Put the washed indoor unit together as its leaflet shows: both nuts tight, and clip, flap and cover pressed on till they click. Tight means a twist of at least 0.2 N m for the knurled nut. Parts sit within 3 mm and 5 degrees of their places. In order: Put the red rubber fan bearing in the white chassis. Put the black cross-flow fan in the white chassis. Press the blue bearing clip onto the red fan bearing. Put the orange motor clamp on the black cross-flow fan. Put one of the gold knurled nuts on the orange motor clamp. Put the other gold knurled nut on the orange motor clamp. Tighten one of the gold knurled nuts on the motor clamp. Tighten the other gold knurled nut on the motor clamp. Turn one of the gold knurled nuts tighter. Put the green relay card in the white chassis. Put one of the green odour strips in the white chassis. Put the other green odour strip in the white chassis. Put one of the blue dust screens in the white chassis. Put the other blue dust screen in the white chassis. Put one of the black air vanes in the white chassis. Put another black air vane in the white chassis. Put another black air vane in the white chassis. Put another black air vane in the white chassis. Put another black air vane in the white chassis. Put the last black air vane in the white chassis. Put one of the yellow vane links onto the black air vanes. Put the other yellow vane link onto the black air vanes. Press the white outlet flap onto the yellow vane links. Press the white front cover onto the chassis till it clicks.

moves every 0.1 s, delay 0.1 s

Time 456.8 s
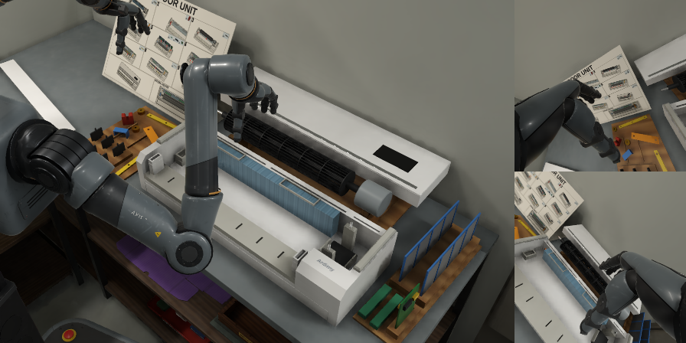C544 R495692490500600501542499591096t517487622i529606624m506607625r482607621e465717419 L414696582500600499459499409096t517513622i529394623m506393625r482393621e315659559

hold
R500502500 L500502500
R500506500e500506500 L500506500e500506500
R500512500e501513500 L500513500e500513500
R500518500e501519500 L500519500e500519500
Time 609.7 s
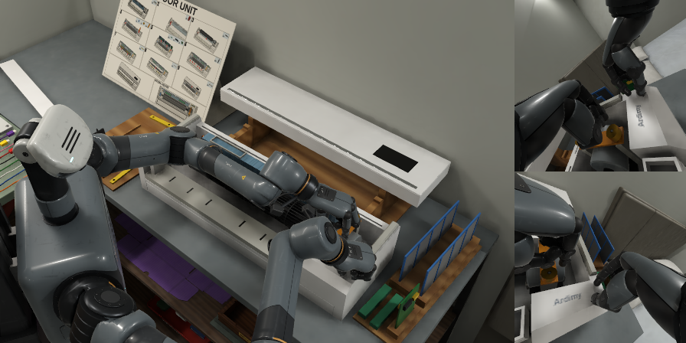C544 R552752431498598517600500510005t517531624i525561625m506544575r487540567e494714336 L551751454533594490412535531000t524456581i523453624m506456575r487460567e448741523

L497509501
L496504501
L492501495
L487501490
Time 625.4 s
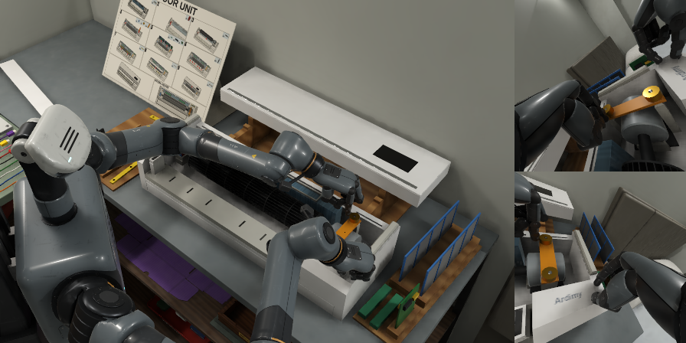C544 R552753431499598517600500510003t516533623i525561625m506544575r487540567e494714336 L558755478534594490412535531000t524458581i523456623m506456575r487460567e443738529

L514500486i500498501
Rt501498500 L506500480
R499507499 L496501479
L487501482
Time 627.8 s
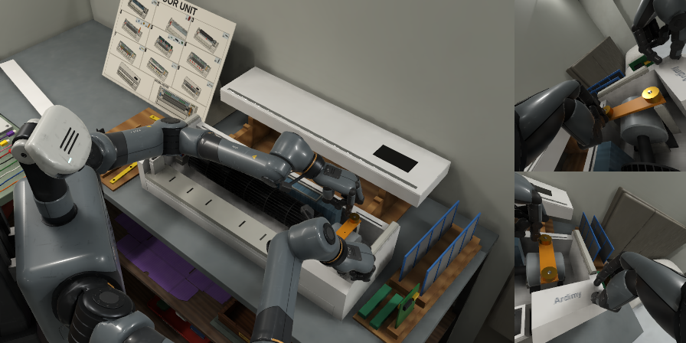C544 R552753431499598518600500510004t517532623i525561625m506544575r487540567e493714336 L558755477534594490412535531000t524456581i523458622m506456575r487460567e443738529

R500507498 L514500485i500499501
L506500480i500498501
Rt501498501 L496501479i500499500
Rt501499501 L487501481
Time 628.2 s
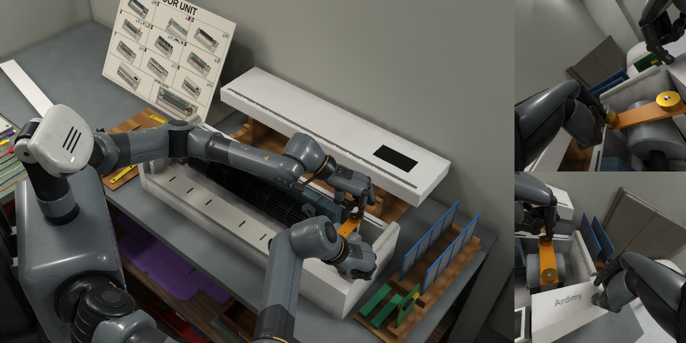C544 R552752432498598517600500510005t516531624i525561625m506544575r487540567e494714336 L564755474534594490412535531000t524456581i524451624m506456575r487460567e448737525

L482501491i500503499
Rt501499500 L483501504
L489501515i500503499
L497501521i500503499
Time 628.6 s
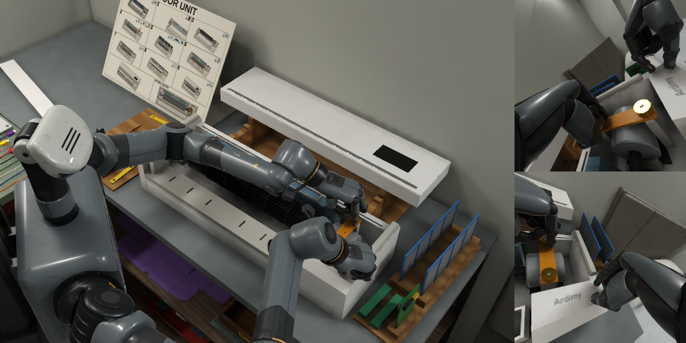C544 R552752431498598518600500510004t517532624i525561625m506544575r487540567e494714336 L557755470534593490412535531000t524456581i524450625m506456575r487460567e445740527

L507501524
Rt498497501 L516501526i500503499
R502507503 L522501514i500496502
Rt499497501 L522501498i500496502
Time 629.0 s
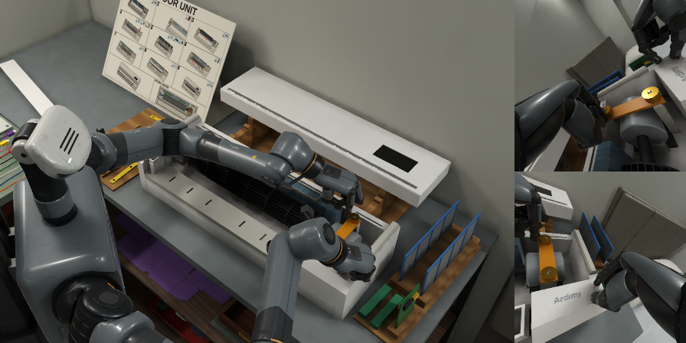C544 R552753431499598518600500510004t517532623i525561625m506544575r487540567e493714335 L558755477534594490412535531000t524456581i523458622m506456575r487460567e443738529

R500507499 L514501485i500499500
L506500480e509499491
R500507500t501499500 L496500479i500501500e503501496
R500507499 L487501482i500499501
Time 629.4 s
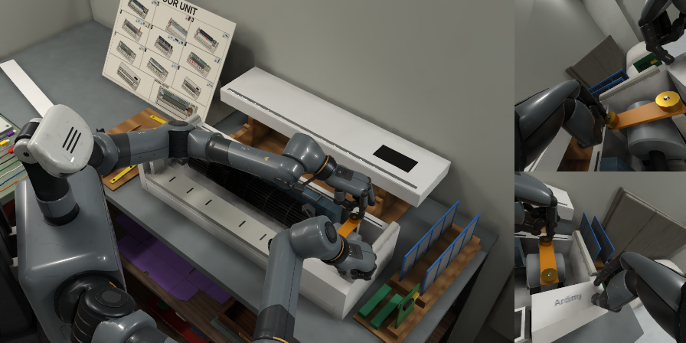C544 R552752432498598517600500510005t516531624i525561625m506544575r487540567e494714336 L564755474534594490412535531000t524456581i524451624m506456575r487460567e448737525

L483501492
L483501503i500503499
R500507501 L488499504i500503499
L494497500i500504499
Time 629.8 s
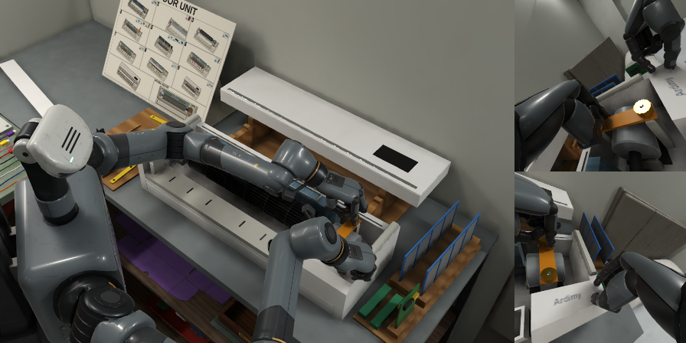C544 R552753431498598518600500510005t517531623i525561625m506544575r487540567e494714336 L557755469534593490412535531000t524456581i524451625m506456575r487460567e445739527

Rt500499501 L500489499i500502499
L506483501i500501500
L522486505i500501500
L534494506i500499500
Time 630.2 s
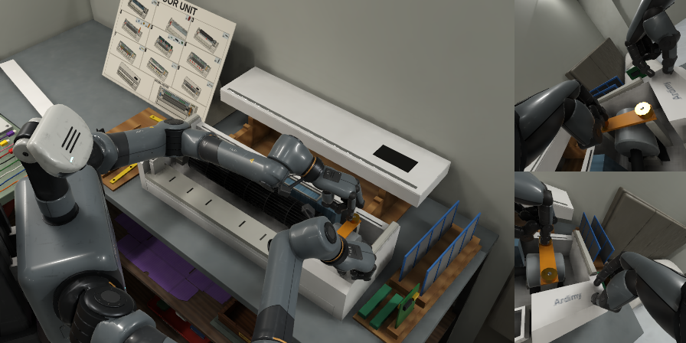C544 R552752431498598518600500510005t517531624i525561625m506544575r487540567e494714336 L556750470534594490412535531000t524456581i523454623m506456575r487460567e445737528

L526499504
Rt501499500
Li500499500
hold
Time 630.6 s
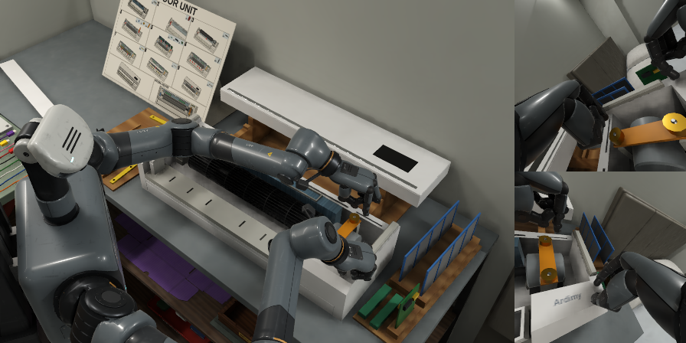C544 R552752431498598518600500510005t517531624i525561625m506544575r487540567e494714336 L566748471533594490412535531000t524456581i523453624m506456575r487460567e451734523

hold
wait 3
L502502501
hold
hold
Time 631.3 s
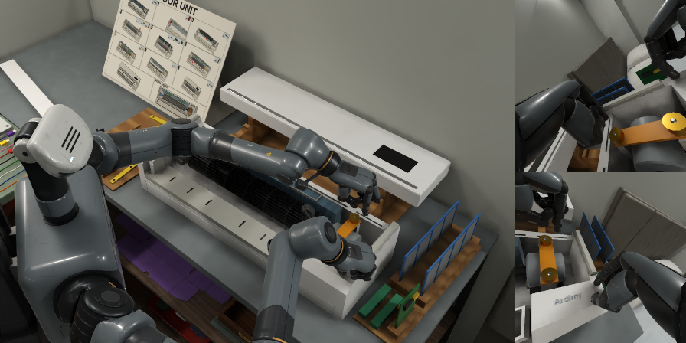C544 R552753431498598517600500510005t517531623i525561625m506544575r487540567e494714336 L566748472534594490412535531000t524456581i523453624m506456575r487460567e450734523

hold
L502508501
L502515501
L501517501
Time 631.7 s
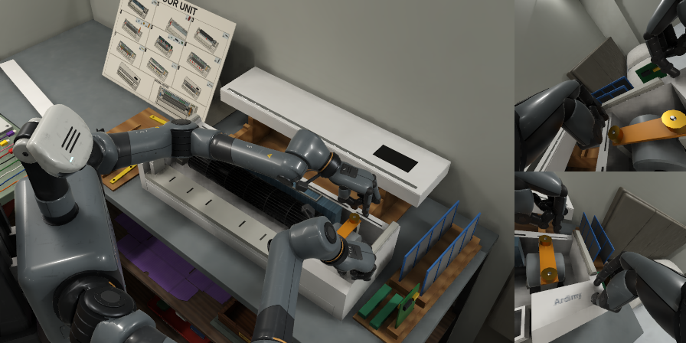C544 R552753431498598518600500510005t517531623i525561625m506544575r487540567e494714336 L566751472534594490412535531000t524456581i523453624m506456575r487460567e450734523

L500514501
L498509502
L495504501
L491501495
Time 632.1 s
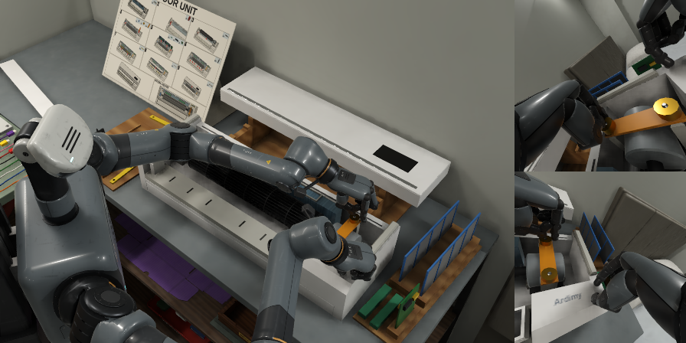C544 R552753431498598518600500510005t517531623i525561625m506544575r487540567e494714336 L565755472534594490412535531000t524456581i523453624m506456575r487460567e449737523

L487501490
L483502494
L483501504
L488501515i500502499e487499513
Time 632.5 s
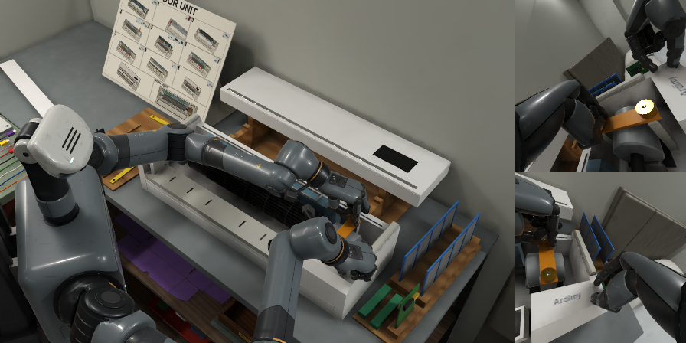C544 R552753431498598518600500510005t518531624i525561625m506544575r487540567e494714336 L558755469534593490412535531000t524456581i524451624m506456575r487460567e446740525

L496501522e490494512
L507501526i500502499
R501507502t498499501 L517501528
Rt497497501 L523502515i500497501
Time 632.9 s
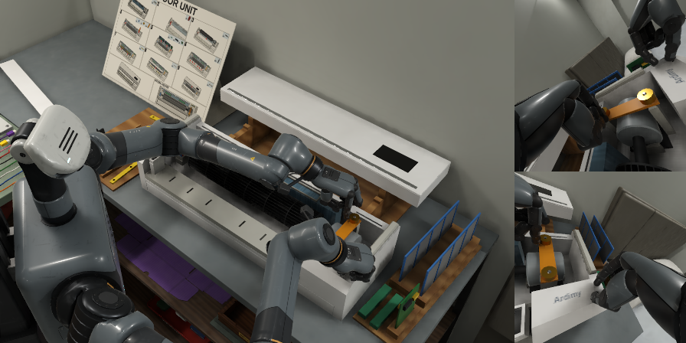C544 R552753431499598518600500510003t518533623i525561625m506544575r487540567e493714335 L557755477534594490412535532000t524458581i523456622m506456575r487460567e442739529

R502507500 L522502496
L514500485i500499501
Rt502499500 L506500480
R500507499 L496501480
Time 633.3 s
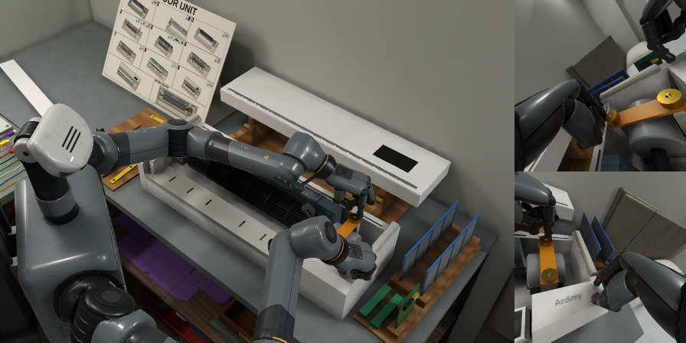C544 R552752431498598518600500510005t516531624i525561625m506544575r487540567e494714336 L564755475534594490412535531000t524456581i524452624m506456575r487460567e447737526

L488502484
L483502494i500503499
R500507500 L483501505
R500507501t499499501 L488500515i500504499
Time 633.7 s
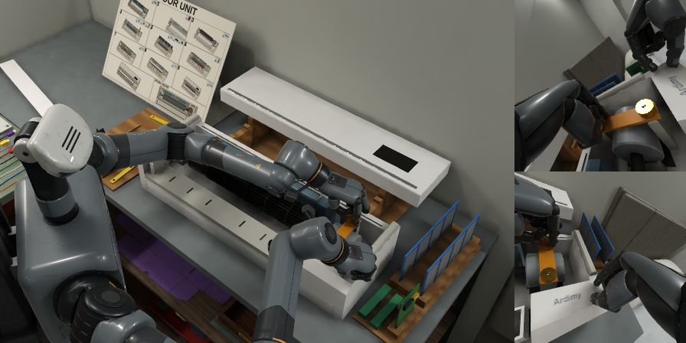C544 R552753431498598518600500510005t518531624i525561625m506544575r487540567e493714335 L558755469534594490412535531000t524456581i524450625m506456575r487460567e446739525

R500507501t498499501 L496501522i500506498
L507501526i500504499
L517501528i500505498
R502507503t497497500 L523502520t500499500i500498501
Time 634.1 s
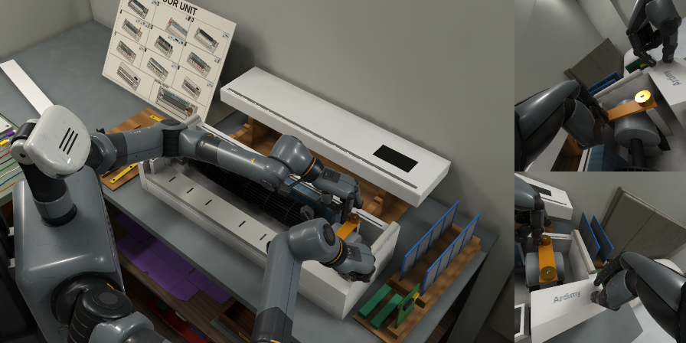C544 R552753430499598518600500509002t518534624i525561625m506544575r487540567e493714335 L557755475534594490412535532000t524457581i523458622m506456575r487460567e442739529

Rt498497500 L522502499
Rt501498500 L515500484i500499500
Rt502499500 L506499480
R500507499 L496500480i500499500
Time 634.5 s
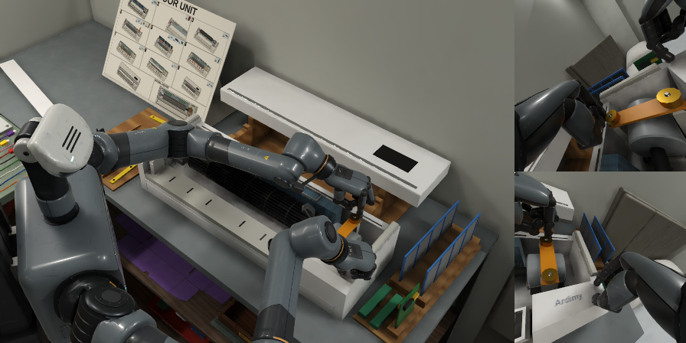C544 R552753432498598518600500510005t515531623i525561625m506544575r487540567e494714336 L564755475534594490412535531000t524457581i523453624m506456575r487460567e447737525

Rt502499501 L488501482
Rt502500501 L482502492e490504509
L481501503
R500507501 L487500505
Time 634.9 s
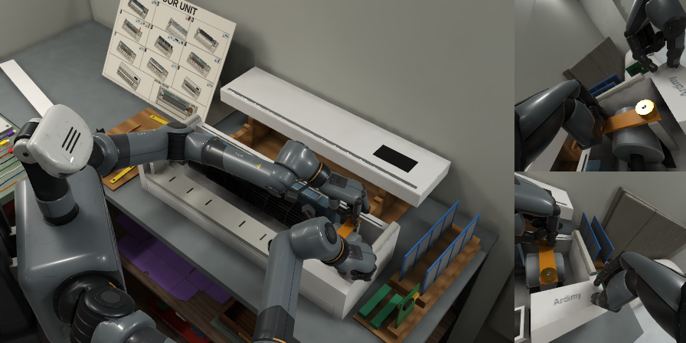C544 R552753431498598518600500510004t518532624i525561625m506544575r487540567e494714336 L559755469534594490412535531000t524456581i524452624m506456575r487460567e446739525

Rt500499500 L494497501i500501500
L499489500
L506483502
L522486505
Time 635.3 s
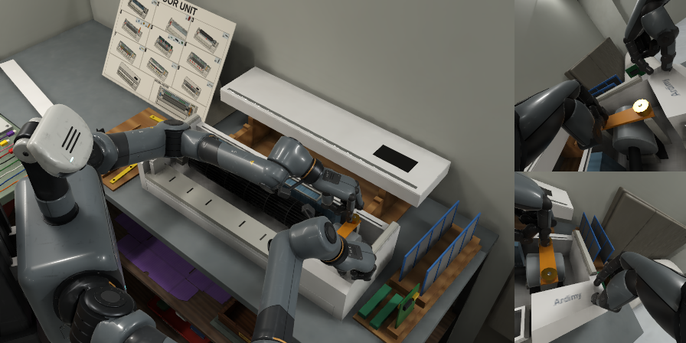C544 R552753431498598518600500510005t517531624i525561625m506544575r487540567e494714336 L556752470534594490412535531000t524456581i523453624m506456575r487460567e444739528

L534494507
L525499504
L509500501
hold
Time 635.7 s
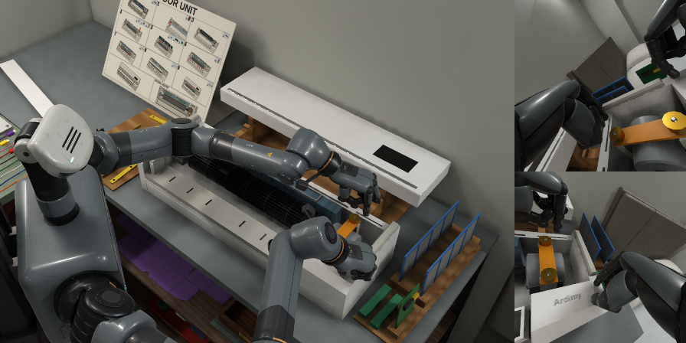C544 R552753431498598518600500510005t517531624i525561625m506544575r487540567e494714336 L566749472533594490412535531000t524456581i524452624m506456575r487460567e450734523

L501501501
hold
hold
hold
L501501501
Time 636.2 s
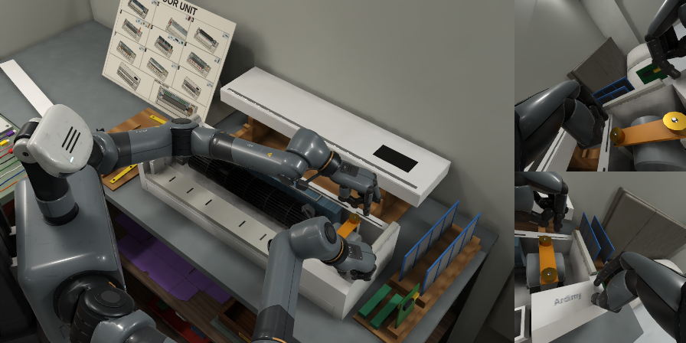C544 R552753431498598517600500510005t517531623i525561625m506544575r487540567e494714336 L566749472534594490412535531000t524456581i524452624m506456575r487460567e450734523

Lt500499507i501492503m500500505
Rt501500501 Lt498507526i502472505m500496522
Lt495530541i504459503m500475541
Lt494553533i504454498m500451542
Lt495548516m500443526
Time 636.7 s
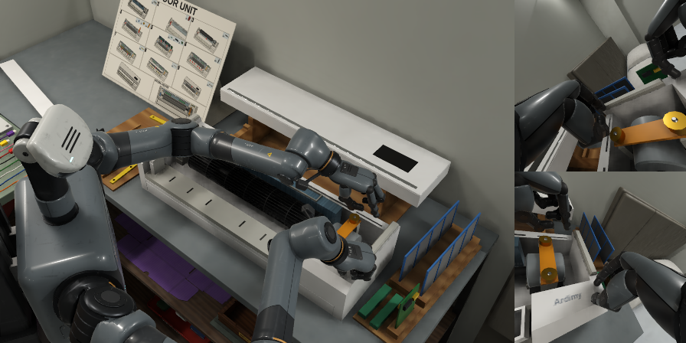C544 R552752431498598517600500510004t517532624i525561625m506544575r487540567e494714336 L566749472534594490412535531022t520471615i526422629m506444608r487460567e450734523

Lt498530501i502479495m500463508
Rt501499500 Lt499514498m500480501
Lm500493500
hold
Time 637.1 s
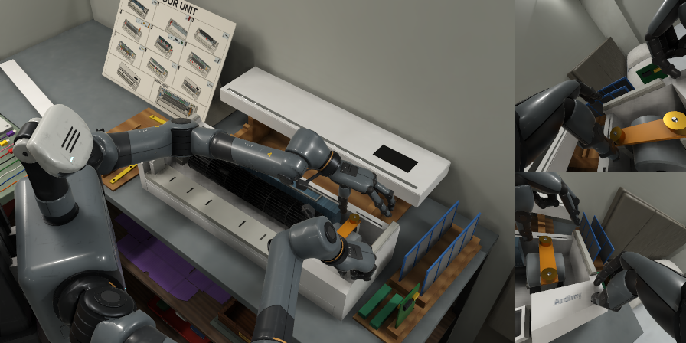C544 R552752431498598517600500510004t517532624i525561625m506544575r487540567e494714336 L566749472534594490412535531096t517512622i529398625m506395625r487460567e450734523

Lt500499500i500499500m500501500
L501501500500499501500t500494502i499505500m500507500
L500501500500498502500t500488502i499511500m500512500
L500501500500497503500t500484501i499512500m500512500
L500501500501496503500t500487500i499511500m500512500
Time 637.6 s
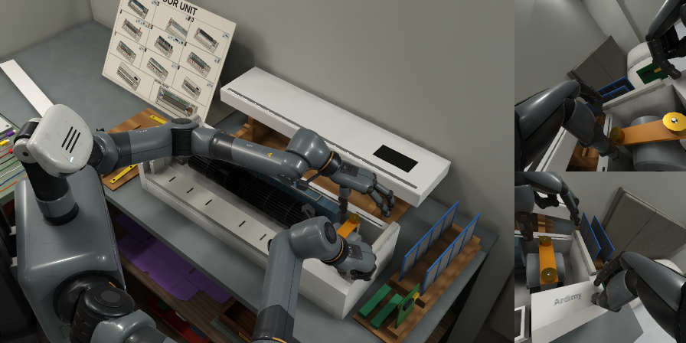C544 R552752431498598517600500510005t517531624i525561625m506544575r487540567e494714336 L566749472533594490411534530090t517508623i528403625m506400625r487460567e451734523

L500501500501496503500t500491500i499511500m500512500
L500501500500497503500t500490500i499511500m500512500
L500501500500497503500t500486500i499511500m500512500
L500501500501497503500i499506500m500512500
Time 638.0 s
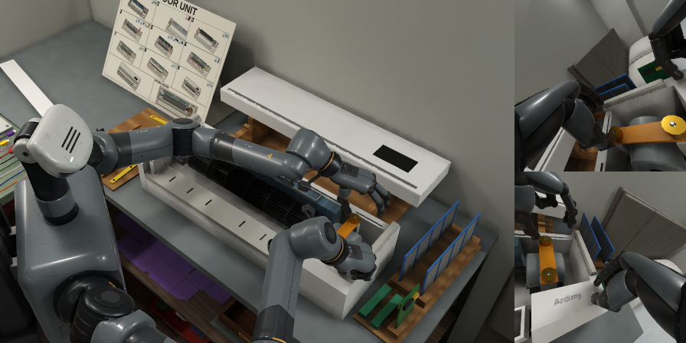C544 R552752431498598517600500510005t517531624i525561625m506544575r487540567e494714336 L565749472529595493408530525059t517492624i527418625m506415625r487460567e452733522

L500502500501497504500t500491500i500505500m500505500
L500502501500496504500t500498500i500504500m500505500
L500501501500496503500t500498500
L500501500500497503500t500496499i500503499m500504499
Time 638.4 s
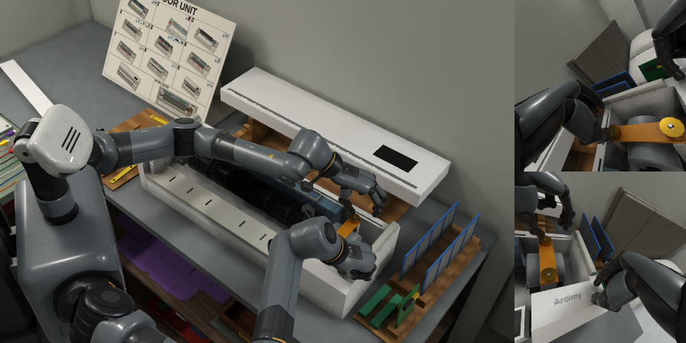C544 R552752431498598517600500510005t517531624i525561625m506544575r487540567e494714336 L564749472524597495405525520039t517481624i526425625m506425625r487460567e453732521

L500501500501497503500t500500499i500501500m500501500
L500501500501497503500t500499500
L499501500500497503500
L500501500500497503500
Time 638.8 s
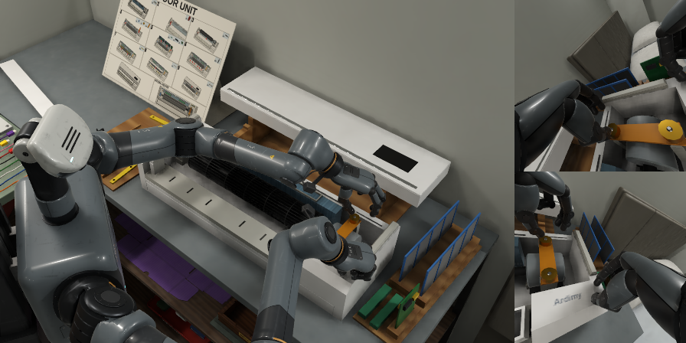C544 R552752431498598517600500510005t517531624i525561625m506544575r487540567e494714336 L563749472520598497403520516035t517479623i526428625m506428625r487460567e454731520

L500501500500496503500
L500502500501496503500
Rt501500500 L500502501501497503500
L500501501500497503500
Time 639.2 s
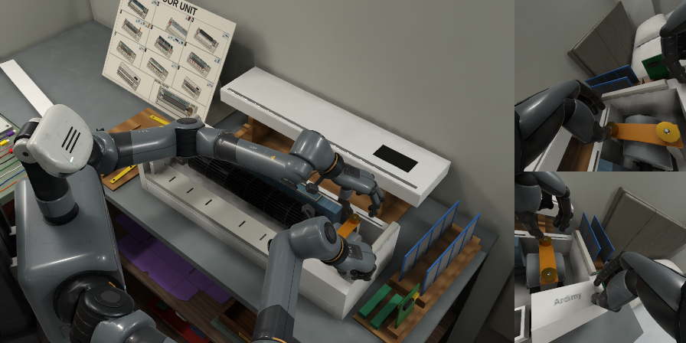C544 R552752431498598517600500510005t517531624i525561625m506544575r487540567e494714336 L563750472516599498402516511034t517479624i526428625m506428625r487460567e455730519

L500501500500497504500
L500501500501497504500
L500501500501497503500
L500501500500496503500
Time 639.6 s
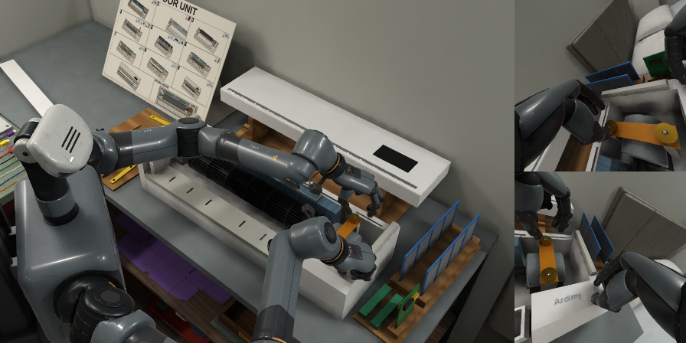C544 R552753431498598517600500510005t517531624i525561625m506544575r487540567e494714336 L562750472511599500401511506034t517479624i526428625m506428625r487460567e457728517

L500502500500496503500
L500502501501497503500
L500501501501497503500
L500501500500497503500
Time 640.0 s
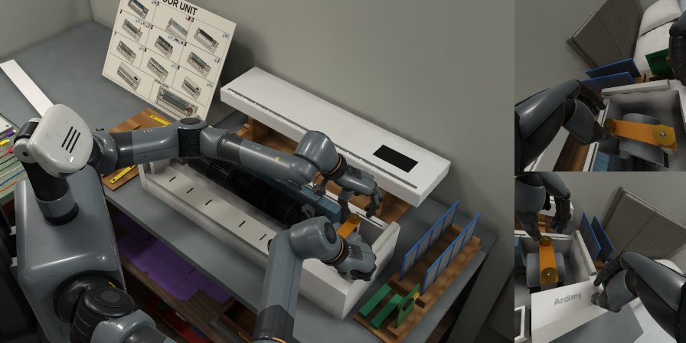C544 R552753431498598517600500510005t517531624i525561625m506544575r487540567e494714336 L561750472507600501400507501034t517479624i526428625m506428625r487460567e458727516

L500501500500497503500
L500501500500497503500
L500502500500497503500
hold
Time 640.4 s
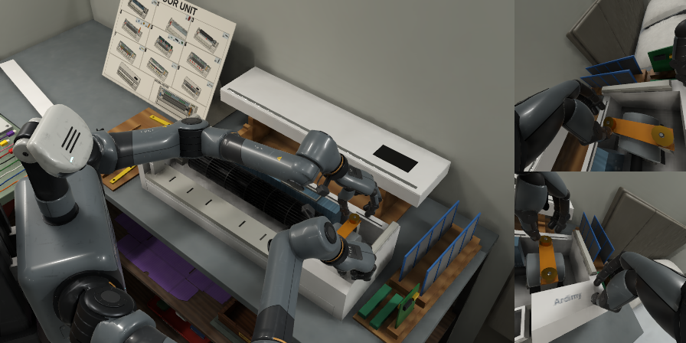C544 R552753431498598517600500510005t517531624i525561625m506544575r487540567e494714336 L561750472502600502400502496034t517479624i526428625m506428625r487460567e459726514

hold
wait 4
L501505501
L501510501
L501511501
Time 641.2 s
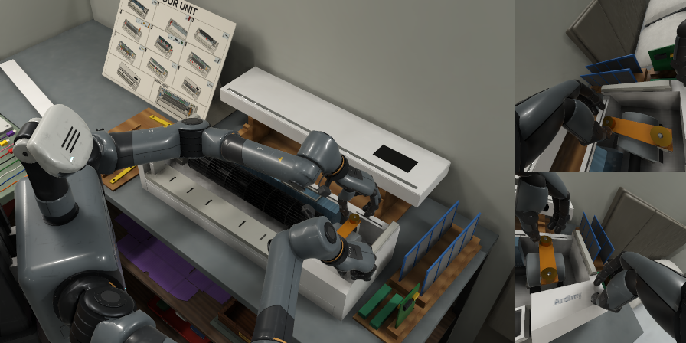C544 R552753431498598517600500510005t517531624i525561625m506544575r487540567e494714336 L560751472501600502400501495034t517479624i526428625m506428625r487460567e459726514

L501510500
L501508500
L502507500
hold
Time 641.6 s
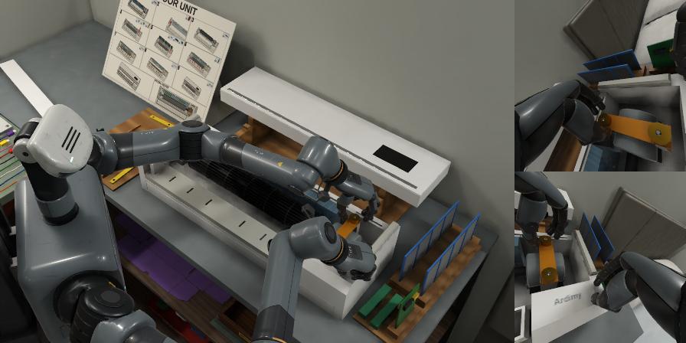C544 R552753431498598517600500510005t517531624i525561625m506544575r487540567e494714336 L560755472501600502400501495034t517479624i526428625m506428625r487460567e459728514

hold
hold
Lt500495500i499506500m500505500
hold
Li499506500m500506500
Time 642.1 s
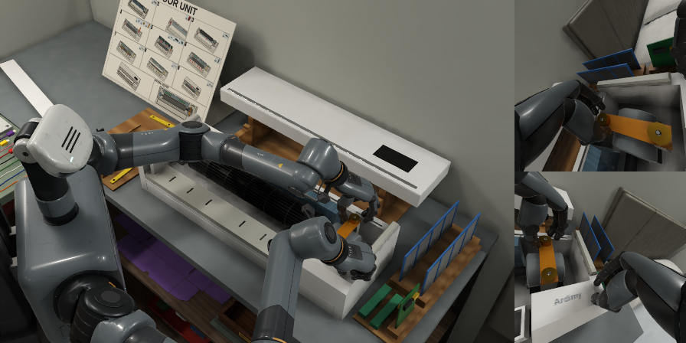C544 R552753431498598517600500510005t517531624i525561625m506544575r487540567e494714336 L560755472501600502400501495033t517478624i526429625m506429625r487460567e459729514

Lt500501500i499506500m500506500
Lt500501500i499506500m500506500
Li499506500m500506500
Lm500506500
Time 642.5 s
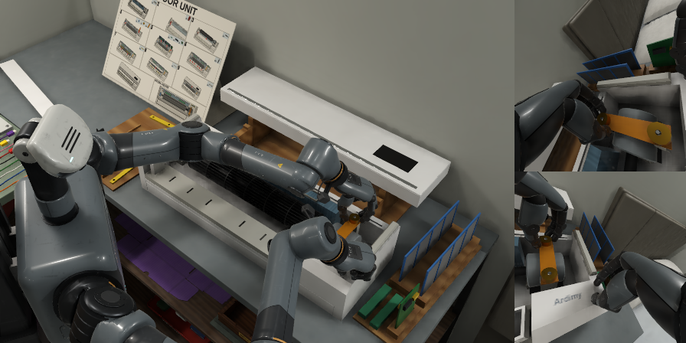C544 R552753431498598517600500510005t517531623i525561625m506544575r487540567e494714336 L560755472501600502400501495023t517477624i525437625m506437625r487460567e459729514

Li500501499m500506500
Lm500506500
Lt501482496i499511497m500507496r500500499
Lt503466488i498520493m500514491r500500497
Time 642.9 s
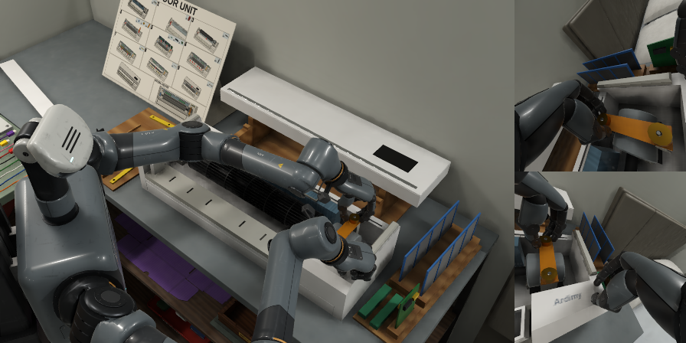C544 R552753431498598517600500510005t517531623i525561625m506544575r487540567e494714336 L561755472501600502400501495020t517477624i525438625m506442626r487460567e459729514

Lt506455479i498526489m500520487
L500501500500509500500t506462484i498522491m500517491r500500497e498497505
L501501500500525500500t506469488i498519492m500513493r500500497
L501501500500538500500t506470489r500500497
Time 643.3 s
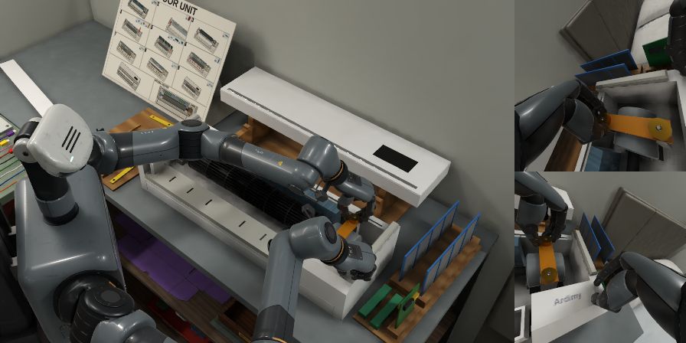C544 R552753431498598517600500510005t517531624i525561625m506544575r487540567e494714336 L560756472501600502400501505015t515473623i525439625m506444624r487460563e458728515

L501501500500544501500t506466486i498522491m500514492r500500497
L501501500501546501500t506462483i498525489m500516490r500500497
L501501500500546500500t506458479i498527487m500518489
L500500499499536500500t506459480m500517490r500499498
